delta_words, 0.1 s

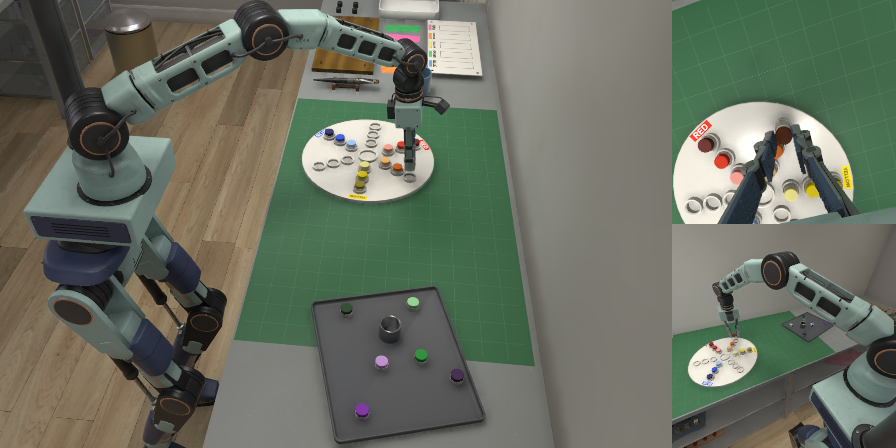R 191 968 1246, 10 99 -1, -14 0 -99, 24. Base. Camera 1867, 0 69 72, 100 0 0

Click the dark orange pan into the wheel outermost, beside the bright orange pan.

R right 1 down 6 away 3 tipaway 0 close 10 B500500500
